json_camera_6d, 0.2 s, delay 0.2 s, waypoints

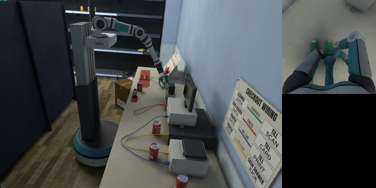R 262 -80 1761, 30 93 -21, -82 37 43, 34, tips 0 16 121, 19 -10 106, 21 29 145, 13 -17 87, -34 -11 145. Base. Camera 760, 5 -88 -46
{"arm": {"position": [0.262, -0.080, 1.761], "rotation": [-0.481, -0.040, -0.876, -0.823, 0.366, 0.435], "gripper": 0.034, "thumb": [0.000, 0.016, 0.121], "index": [0.019, -0.010, 0.106], "middle": [0.021, 0.029, 0.145], "ring": [0.013, -0.017, 0.087], "little": [-0.034, -0.011, 0.145]}, "base": [0.000, 0.000, 0.000]}

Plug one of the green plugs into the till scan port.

{"arm": {"position": [0.262, -0.076, 1.762], "rotation": [-0.481, -0.040, -0.876, -0.823, 0.366, 0.435], "gripper": 0.033, "thumb": [0.000, 0.018, 0.119], "index": [0.019, -0.010, 0.106], "middle": [0.020, 0.027, 0.144], "ring": [0.012, -0.018, 0.089], "little": [-0.030, -0.010, 0.143]}, "base": [0.000, 0.001, 0.000]}
